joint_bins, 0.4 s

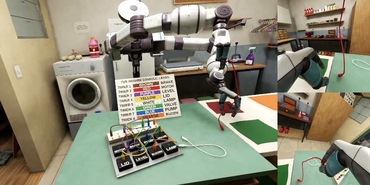R joints 125 -21 -97 51 74 -99 105, 749 355 377, 2 3 -100, 81 -59 0, 0, tips 24 45 153, 27 71 155, 8 56 78. L joints 90 79 -100 109 9 -33 122, 711 463 73, 44 -33 -84, -82 -54 -21, 18, tips 21 -31 153, 22 -85 155, 9 -54 93. Torso joints 512. Base. Camera 1442 -127 536, -93 8 -35, 11 99 -7

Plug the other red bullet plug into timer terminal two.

128 128 128 128 128 128 128 0 128 128 128 128 128 128 128 128 128 95 95 139 127 47 49 189 38 128 128 128 128 128 128 128 128 128 128 128 128 128
